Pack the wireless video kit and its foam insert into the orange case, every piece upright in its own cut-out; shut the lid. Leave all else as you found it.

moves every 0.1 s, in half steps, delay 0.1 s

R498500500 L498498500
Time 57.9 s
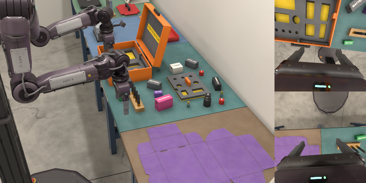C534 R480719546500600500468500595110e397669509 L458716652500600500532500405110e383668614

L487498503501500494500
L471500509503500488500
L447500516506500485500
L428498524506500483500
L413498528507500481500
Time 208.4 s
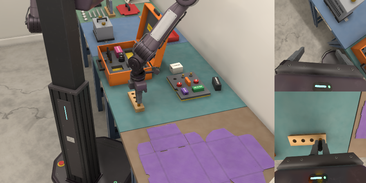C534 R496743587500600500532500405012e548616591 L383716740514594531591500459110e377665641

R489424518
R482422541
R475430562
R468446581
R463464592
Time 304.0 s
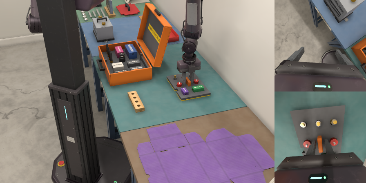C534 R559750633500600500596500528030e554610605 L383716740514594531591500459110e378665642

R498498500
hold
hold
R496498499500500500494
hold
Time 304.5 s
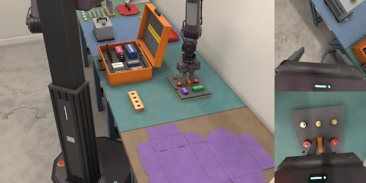C534 R559750633500600501596500528018e554610604 L383716740514594531591500459110e378665642

R498498500500500500494
hold
R499498498500500500495
hold
R499498498500500500495
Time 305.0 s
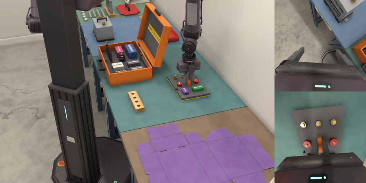C534 R559750633500600500596500528013e554610605 L383716740514594531591500459110e378665642

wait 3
R499488498
R499478498
R500478500
R501484496
hold
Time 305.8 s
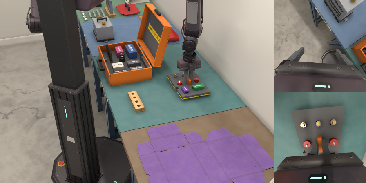C534 R560747633500600501596500527013e554608602 L383716740514594531591500459110e378665641

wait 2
R498496500
hold
R498502500
R496508499502500500500
R496510499
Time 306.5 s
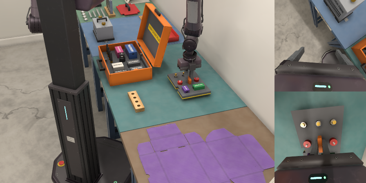C534 R560747633500600501596500528013e554608602 L383716740514594531591500459110e378665642

R498508500
R500504502
R498502500
R496500499
hold
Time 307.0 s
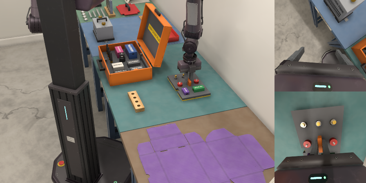C534 R560749633500600501596500528013e554610604 L383716740514594531591500459110e378665642

hold
R496498499500500500510
hold
R498498500
hold
hold
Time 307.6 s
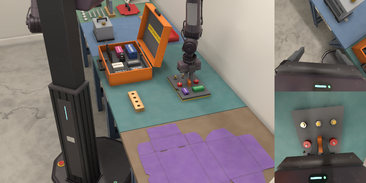C534 R560750633500600501596500528020e554610604 L383716740514594531591500459110e378665642

hold
hold
hold
R498478500500500500507
R496460499500502500500
R498464500502514499500
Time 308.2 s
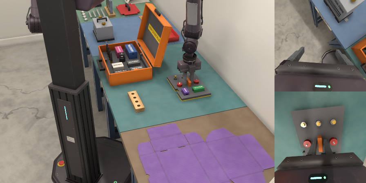C534 R560747633500600501596500527023e554607601 L383716740514594531591500459110e378665642

R497476497500526500500
R498486500500532500500
R500490500500536500500
R498492500500538500500
R496494499500538500500
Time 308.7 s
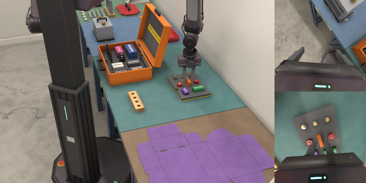C534 R560742633500600501600500504030e554605599 L383716740514594531591500459110e378665642

R499494498500538500500
R499492498500538500500
R498492500500536500500
R498492500500536500500
R496494499500538500500
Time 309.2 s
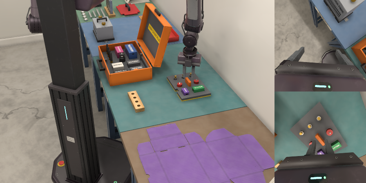C534 R560740633500600501595500469030e554604597 L383716740514594531591500459110e378665642

R496494499500538500500
R496494499500536500500
R498494500500536500500
R498494500500538500500
R498492500500538500500
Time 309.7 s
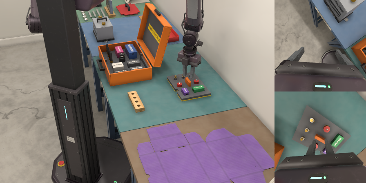C534 R560739633500600501578500437030e553603597 L383716740514594531591500459110e378665642

R499492498500536500500
R499494498500536500500
R498496500500538500500
R496496499500538500500
R497496497500536500500
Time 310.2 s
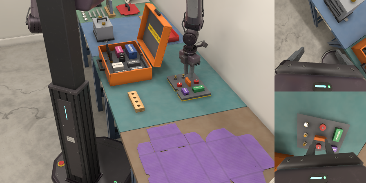C534 R560738633500600501547501412030e553602596 L383716740514594531591500459110e378665642

R499500498498536500500
R498502500500536500500
R498502500500538500500
R498500500500538500500
R498502500500536500500
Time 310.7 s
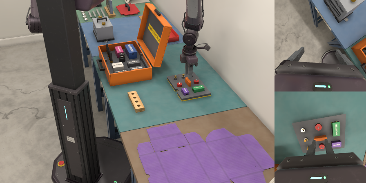C534 R560738632500600500513500401030e553603596 L383716740514594531591500459110e378665642

R499502498500536500500
R497500497500538500500
R498500500500538500500e504500509
R498500500500536500500
R498500501500536498500
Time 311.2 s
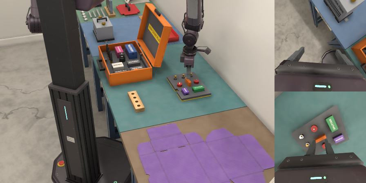C534 R560739632500600500481500402030e553603597 L383716740514594531591500459110e378665641

R497502497500538500500
R498500500500538500500
R498500500500536500500
R496500499500536500500
R496500499500538500500
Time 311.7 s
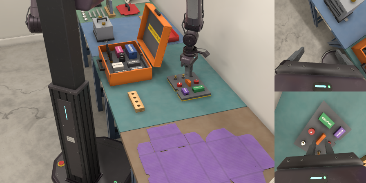C534 R560740632500600500448500414030e553604597 L383716740514594531591500459110e377665641

R498500500500538500500
R498500500500536500500
R498500500500536500500
R498500500500538500500
R497498497500538500500
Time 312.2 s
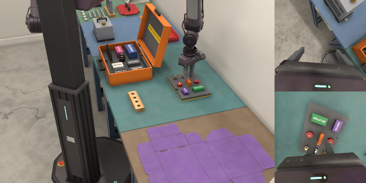C534 R560740633500600500422500438030e553604598 L383716740514594531591500459110e377665641

R499498498500538500500
R498498500500536498500
R498500500500534500500
R498498500500522500500
R498498500
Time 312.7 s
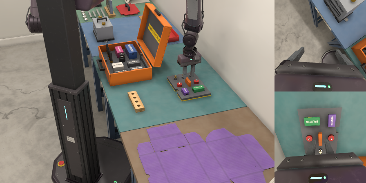C534 R560740632500600500405500469030e553604597 L383716740514594531591500459110e377665641

hold
hold
hold
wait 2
R497508497
R497518497
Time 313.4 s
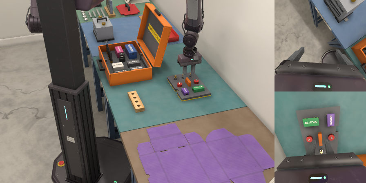C534 R560741632500600500404500472030e553604597 L383716740514594531591500459110e377665641

R497528497
R498534500
R499530498
R498522500
R496510499
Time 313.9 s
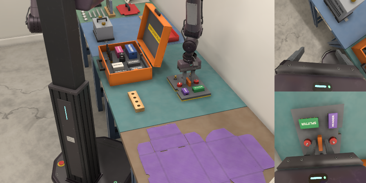C534 R560749632500600500404500472030e554610602 L383716740514594531591500459110e377665641

hold
hold
R498498500502500500494
hold
hold
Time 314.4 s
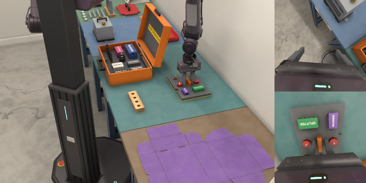C534 R560750632500600501404500472030e554611602 L383716740514594531591500459110e377665641

hold
hold
R498498500500500500494
hold
R498498500500500500494
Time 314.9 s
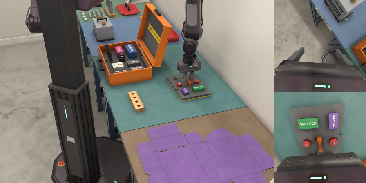C534 R560750632499600501404500472018e554611602 L383716740514594531591500459110e377665641

Re502498507
R497498497500500500495
hold
R499498498500500500495
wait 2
R498478500
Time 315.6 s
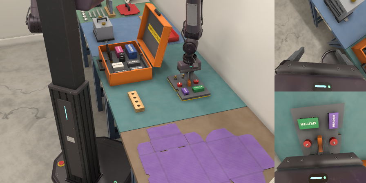C534 R560750632500600501404500472013e554610603 L383716740514594531591500459110e378665641

R498456500
R496432499
R487416495
R456424485
R427446472500498500500
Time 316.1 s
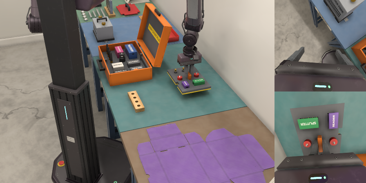C534 R559736632500600501404500472013e553601595 L383716740514594531591500459110e378665641

R427468472500484500500
R442486478500470500500
R449496480500464500500
R451498480500464500500
R449498480500462500500
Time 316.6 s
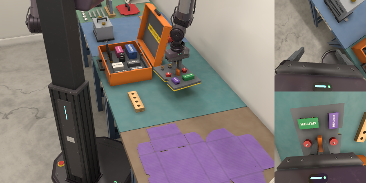C534 R543729625500600501411500454013e550594587 L383716740514594531591500459110e377665642

R449498482500462500500
R449496480500464500500
R449496480500464500500
R449498480500462500500
R448498483500462500500
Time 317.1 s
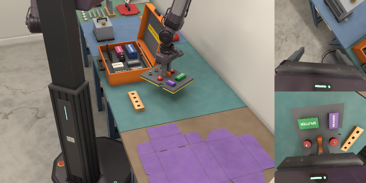C534 R529729620500600500433500426013e550593587 L383716740514594531591500459110e378665642

R448498483500462500500
R448496483500464500500
R448496487500464500500
R447496491500462500500
R446494495500462500500
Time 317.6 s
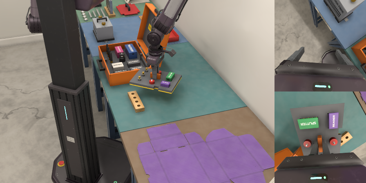C534 R514729616500600500467500406013e551597589 L383716740514594531591500459110e377665642

R449494500500464500500
R447494506500464500500
R450494513500462500500
R450492519500462500500
R455492526500464500500
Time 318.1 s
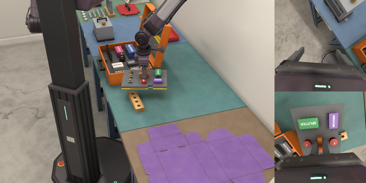C534 R501728618500600500502500400013e552604593 L383716740514594531591500459110e377665642

R457490535500464500500e506534534
R460490546502468500500
R461488569502482500500
R458484589
R463482602
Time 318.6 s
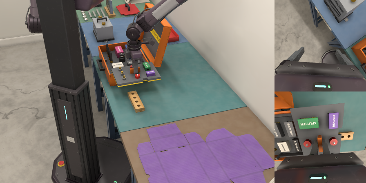C534 R490726631499600500528501404013e553616606 L383716740514594531591500459110e377665641

R471484604
R473484605
R472484600500500498500
R476494583e474532590
R483506564e476522564
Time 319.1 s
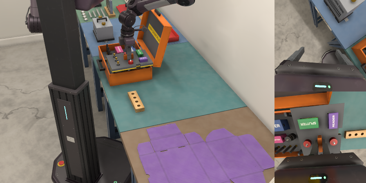C534 R482722660500600501528501404013e548630633 L383716741514594531591500459110e377665641

R492518535e484516531
R496524507e492510508
R499516496e496504499
R501504496
hold
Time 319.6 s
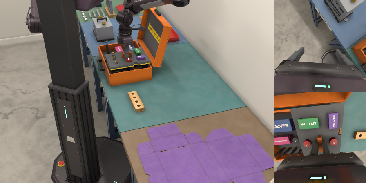C534 R480727666500600500528500404013e545633636 L383716740514594531591500459110e378665641

hold
hold
hold
hold
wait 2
R497502497
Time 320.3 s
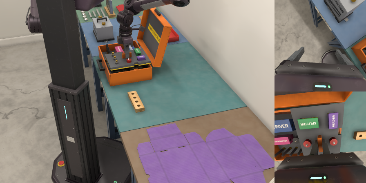C534 R481727666500600500528501404013e546633636 L383716740514594531591500459110e378665641

R497506497
R497514497
R499518498
R499522498
R500524500
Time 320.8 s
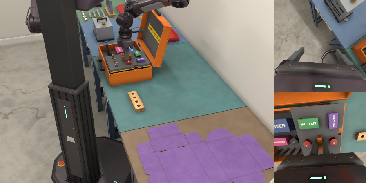C534 R480731666500600500528500404013e545634636 L383716740514594531591500459110e378665641

R500522498
R503518497500500502504
R505516497
hold
hold
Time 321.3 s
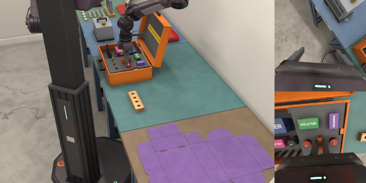C534 R480735666498600500527500404013e544635636 L383716741514594531591500459110e378665641

hold
hold
hold
hold
R501502496501500496510
hold
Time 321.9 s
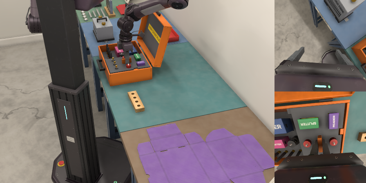C534 R480735666499600500527500404013e544635635 L383716741514594531591500459110e378665641

hold
hold
hold
hold
hold
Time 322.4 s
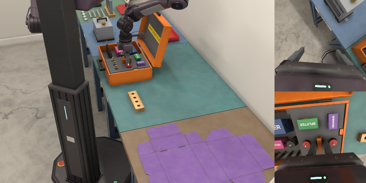C534 R480736666500600500527500404023e544636636 L383716740514594531591500459110e378665641

hold
hold
R500482500
R500460500500500500540
R502442500500500500540
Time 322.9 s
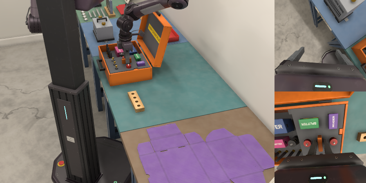C534 R480731666500600500528500404023e544635636 L383716740514594531591500459110e378665641

R503428503500500500540
R516418518500500500540e516464518
R529416534500500500540e519442533
R535416541498500500540e523422543
R537418542498500500540e524410539
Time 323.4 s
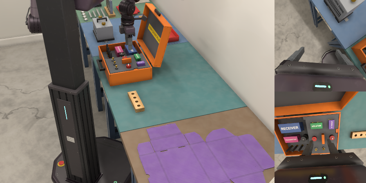C534 R485712672500600501528501404056e548626639 L383716740514594531591500459110e378665641

R539418542500500500535e520402527
R540418540e515404516
R544420541e511406505
R549426545e508408500
R555432546e502414492
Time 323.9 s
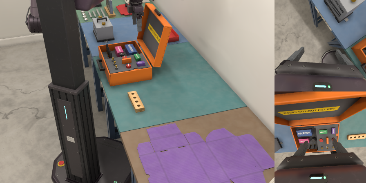C534 R498688685500600500527500404097e554595644 L383716740514594531591500459110e377665641

R562438548e499428485
R569448547e501448480
R572458544e500468484
R567470537
R557480530e499486494
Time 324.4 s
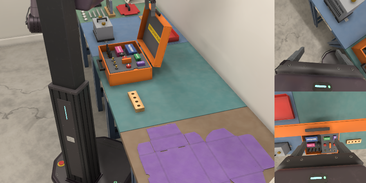C534 R515676696500600500527500404098e554583640 L383716741514594531591500459110e377665641

R540488520e495482503
R523492514e494484507
R511496507
hold
hold
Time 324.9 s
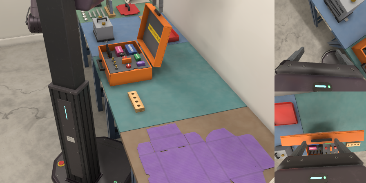C534 R523674701500600500528500404098e554580639 L383716740514594531591500459110e378665641

hold
R500506498
R502516499
R500520498
R499518498
R498514500
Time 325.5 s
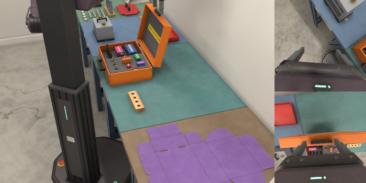C534 R524677701500600500528500404098e554581639 L383716740514594531591500459110e378665641

R499510498
R497506497
hold
hold
R499498498500498500470
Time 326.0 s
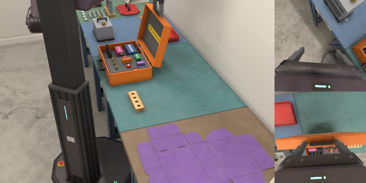C534 R524679701500600500528500404098e554582640 L383716740514594531591500459110e378665641

hold
hold
hold
hold
hold
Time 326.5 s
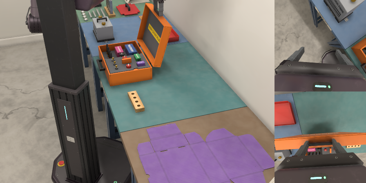C534 R524679700500600499528499404080e554582640 L383716740514594531591500459110e378665641

R497498505
hold
hold
R485494503
R469490499
R452486493
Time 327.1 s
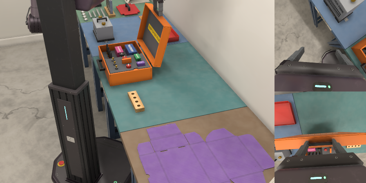C534 R523679700501600500528499404080e554582640 L383716740514594531591500459110e378665641

R439484489501500502500
R426486484
R414488481e486488532
R404496479
R397504475
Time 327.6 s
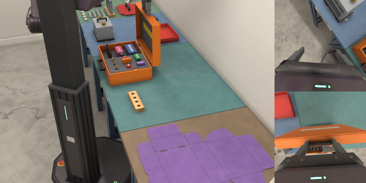C534 R506676695501600500527500404080e552580645 L383716740514594531591500459110e378665641

R395514475
R395522473
R397532473
R401542474
R409550476e438538578
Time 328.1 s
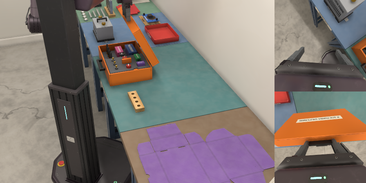C534 R479681688502600501527500404080e543583664 L383716740514594531591500459110e378665641

R413560475e441546566
R423568477
R431574479
R439580481
R447584483
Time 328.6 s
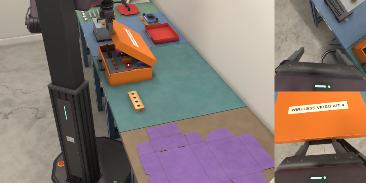C534 R457699682502600500527500404080e524596683 L382716741514594531591500459110e378665642

R454590485
R462592487e448564510
R474586490
R481576491
R489560493
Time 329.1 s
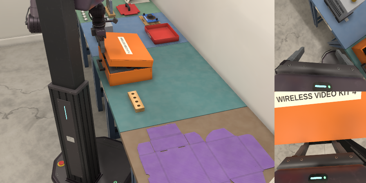C534 R445723678500600500527500404080e509614688 L382716741514594531591500459110e378665641

R495542495
R499528496
R501522496
R501522496
R501524496
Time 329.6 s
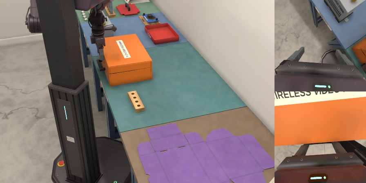C534 R444732678500600500527500404080e506622687 L382716741514594531591500459110e378665641

R501524496
R503530497
R503532497e500522490
hold
R503524497
